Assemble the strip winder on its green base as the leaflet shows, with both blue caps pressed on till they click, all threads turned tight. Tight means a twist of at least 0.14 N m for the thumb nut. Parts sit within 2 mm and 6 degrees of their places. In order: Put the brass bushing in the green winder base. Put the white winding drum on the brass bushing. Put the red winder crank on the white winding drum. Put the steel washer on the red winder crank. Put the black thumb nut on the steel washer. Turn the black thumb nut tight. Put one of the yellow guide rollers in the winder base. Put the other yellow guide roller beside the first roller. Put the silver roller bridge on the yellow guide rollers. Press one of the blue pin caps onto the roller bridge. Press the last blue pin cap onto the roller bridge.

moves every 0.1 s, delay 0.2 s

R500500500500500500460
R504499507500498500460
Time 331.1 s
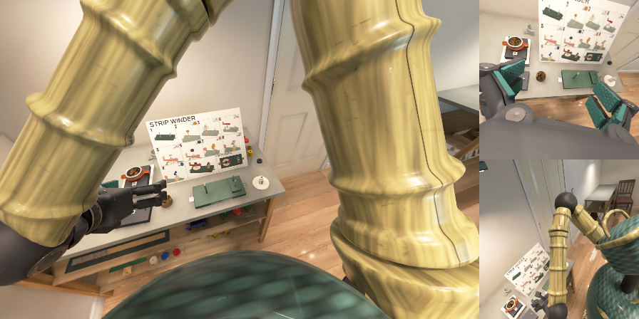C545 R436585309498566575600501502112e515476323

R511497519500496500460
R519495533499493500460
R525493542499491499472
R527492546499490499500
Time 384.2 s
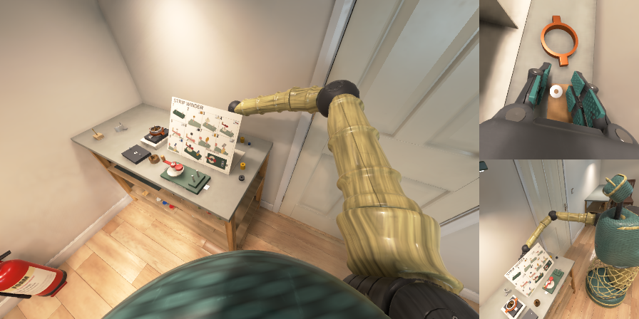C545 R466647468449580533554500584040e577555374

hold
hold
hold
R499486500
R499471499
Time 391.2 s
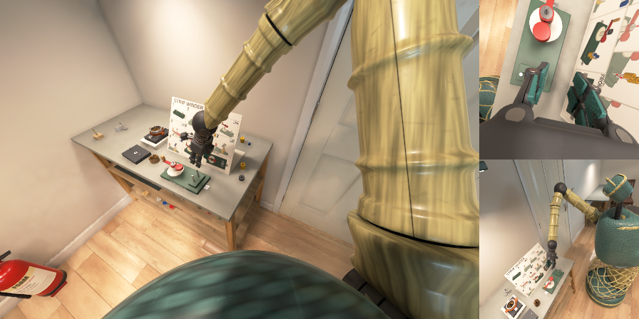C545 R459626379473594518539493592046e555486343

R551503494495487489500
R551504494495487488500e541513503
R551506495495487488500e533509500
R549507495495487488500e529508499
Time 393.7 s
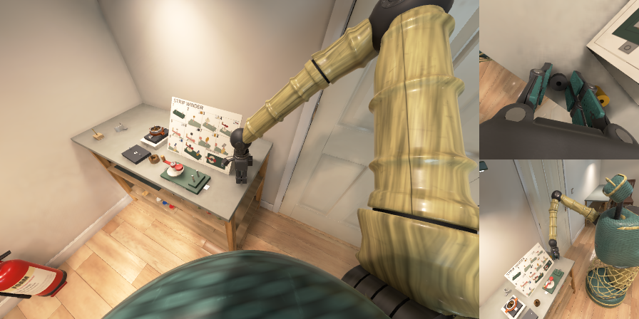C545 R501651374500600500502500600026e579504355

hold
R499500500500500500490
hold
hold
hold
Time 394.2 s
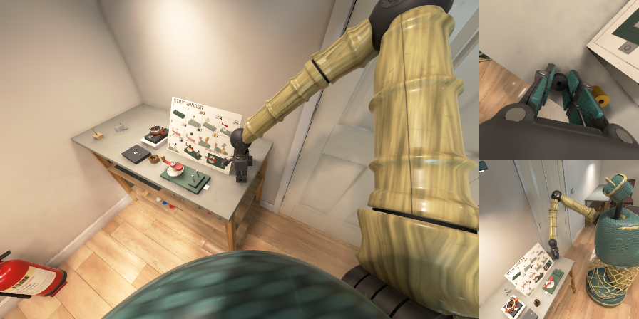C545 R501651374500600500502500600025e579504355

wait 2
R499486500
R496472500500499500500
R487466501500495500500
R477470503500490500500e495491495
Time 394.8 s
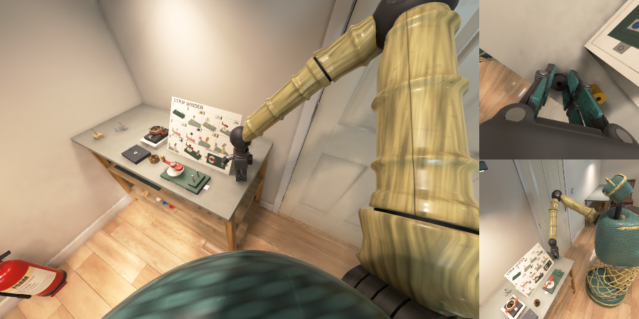C545 R500645374500600500502500600025e582502352

R466479506500485500500
R459486506499482500500
R456489507500481500500
R456490507500482500500
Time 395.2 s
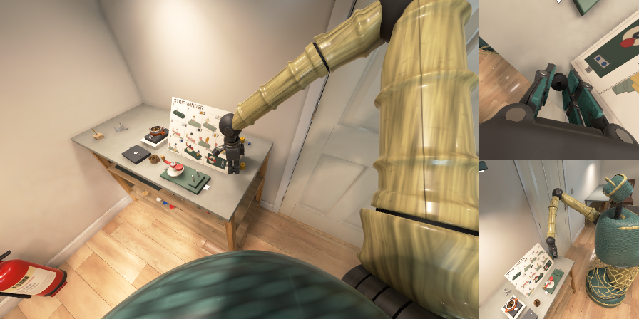C545 R487635376501600500481500598025e576501353

R456490506500482500500
R456490507500481501500
R457490507500481501500e473509508
R457490506500482501500e471509507
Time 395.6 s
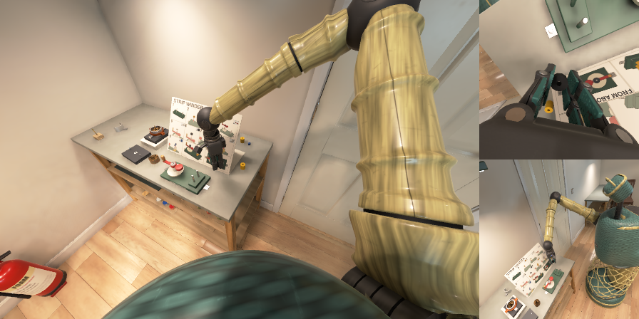C545 R468630379501600500454500589025e565505358

R456489507500482500500e471510507
R456490507500481500500e471512508
R457490507500481501500e471513507
R457490506500482501500e470512505
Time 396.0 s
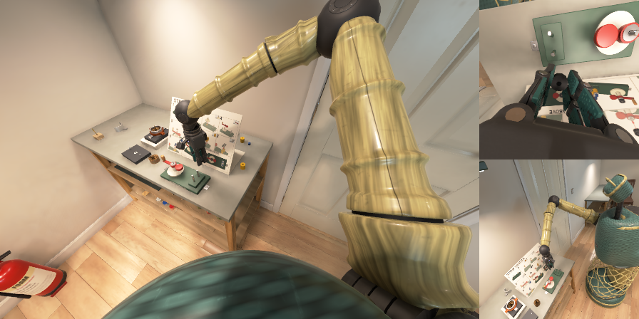C545 R449625382501600500431501572025e551510361

R457490506500482500500
R457491506500482500500
R459494506500482501500
R465500505501483501500
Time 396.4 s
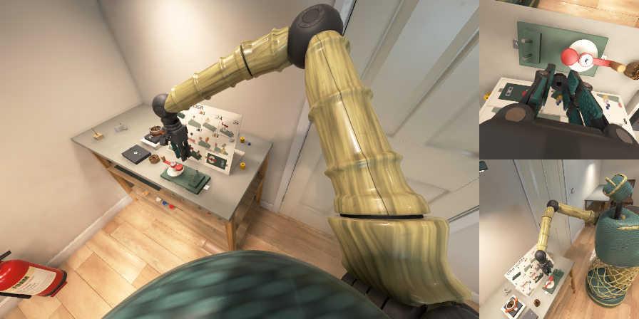C545 R430621384501600500414501551025e538516363

R478510503501490501500
R490518501
R497514500
R500505500500500500500
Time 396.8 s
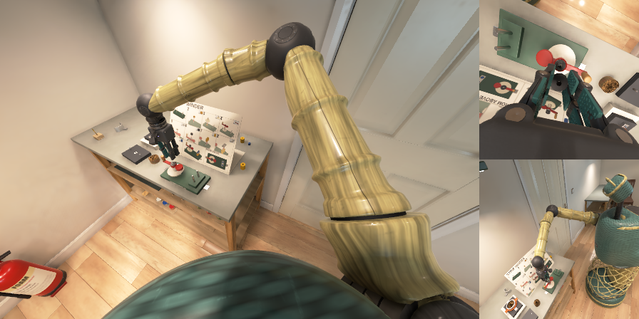C545 R420625386500600500407500536025e529523365

hold
hold
R500500492
R500501485
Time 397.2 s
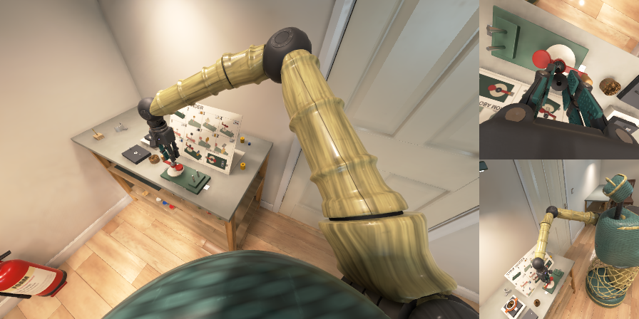C545 R420626386500600500407500536025e529524365

R500504487e498495497
R500507494
R500508499
R500508501
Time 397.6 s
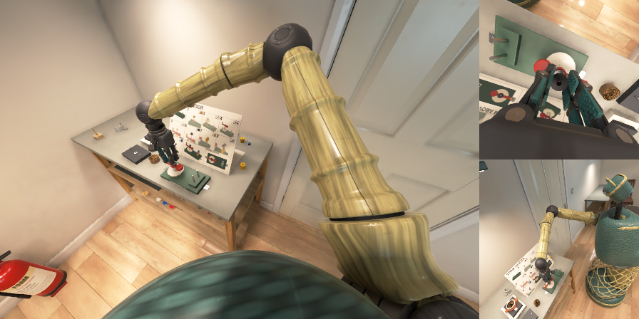C545 R420627381500600500407500536025e528522364

hold
R500502500
hold
hold
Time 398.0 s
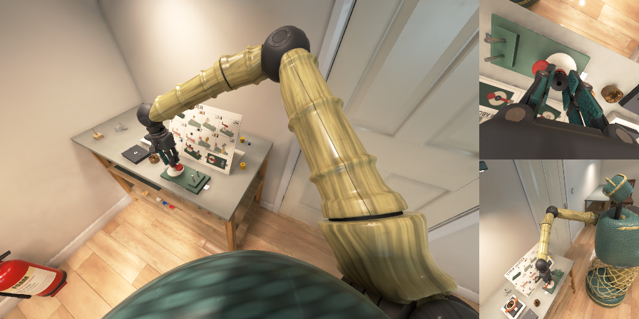C545 R420629381501600500407500536025e527523364

R500500499500521500500
R500500500500542500500
R500500500501550500500e488480488
R500500500501551500500
R500500500501551500500e485479485
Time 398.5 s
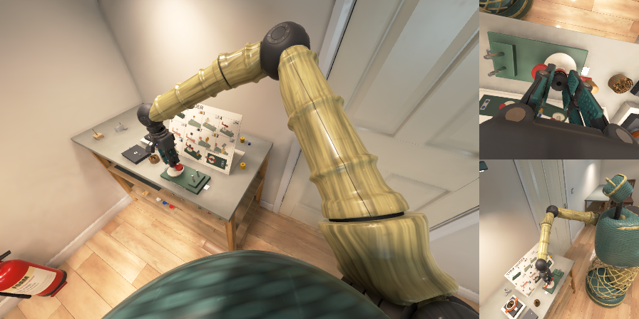C545 R420630381501600500429501570025e524518361

R500500500502550500500
R500500500502550500500e482478482
R500500500502551500500
R500500500502551499500e478478478
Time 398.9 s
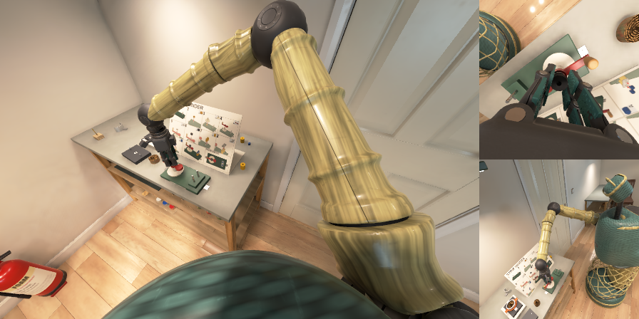C545 R419630381500600499497501600025e518510355

R500500500502550499500
R501500500503550499500
R501500500503550498500e473481474
R501499500503550498500e471482472
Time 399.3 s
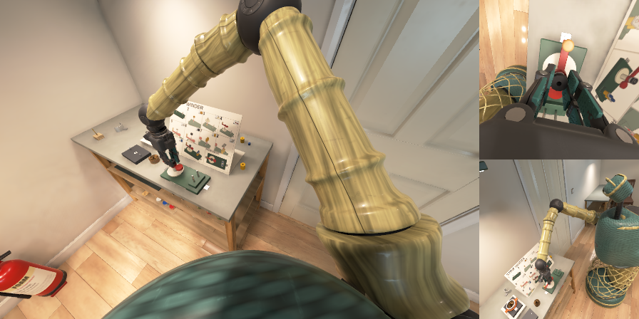C545 R419630381499600499567501574025e511502347

R501499500502550498500e470484471
R501499501502548498500e470486472
R501499501502545498500e478491480
R501499501502543498500e489497491
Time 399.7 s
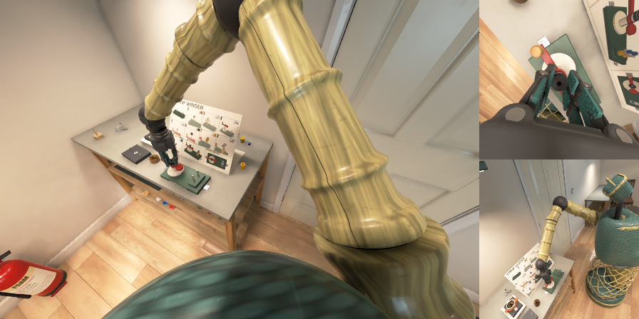C545 R419630381499600500600501507025e501496336

R501499501501543498500e492498493
R501499501501544499500e493498494
R501499501501544498500e496499497
R501499501501544499500e499501500
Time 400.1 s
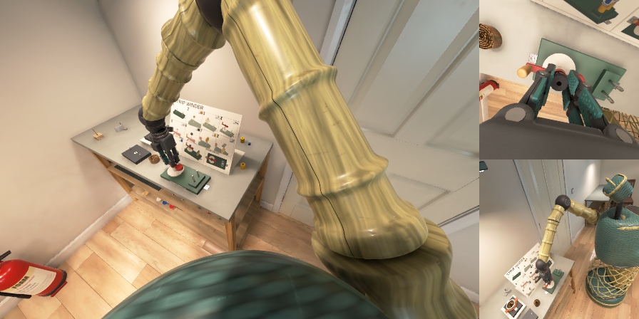C545 R419630381499600500583501444025e498495334

R501499501501544499500e499501499
R501499501501542499500e495500496
R501499501501528499500
R501499501501511499500
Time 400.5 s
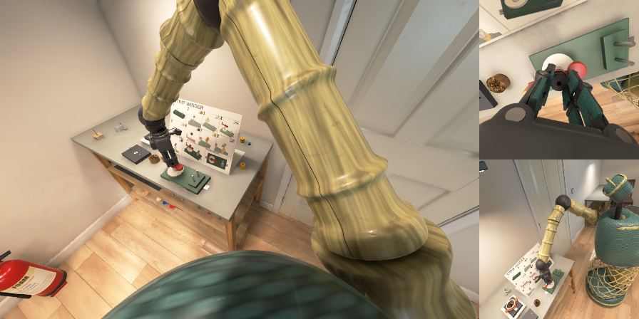C545 R419630381500600500530500405025e498494333

hold
hold
R501499501500500499517
hold
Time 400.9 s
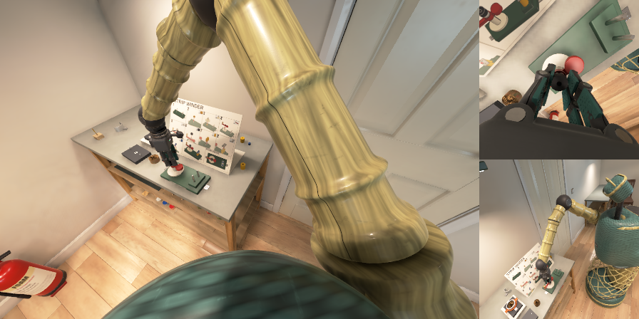C545 R419630381500600500513500401025e497494333

hold
hold
R499500499500491500500e508504509
R499501499500471500500e534516534
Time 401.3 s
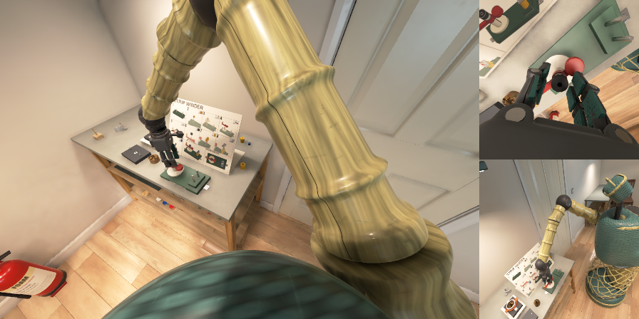C545 R420630381500600500513500401042e496494333

R500501499499454500500e549529550
R501501502499447500500
R500500501499446500500
R498500498499446500500
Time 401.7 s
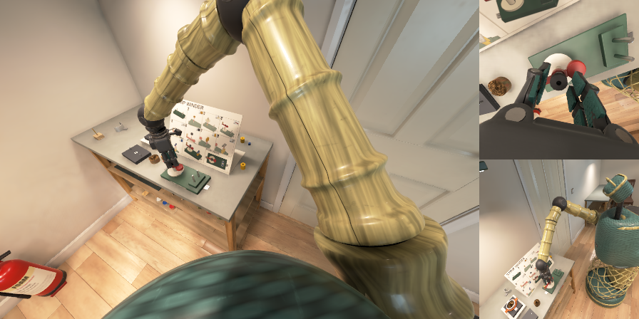C545 R419630381500600500558500419042e512504348

R499500499499445500500
R501501500499445500500
R500500500499445500500
R499500498499445500500
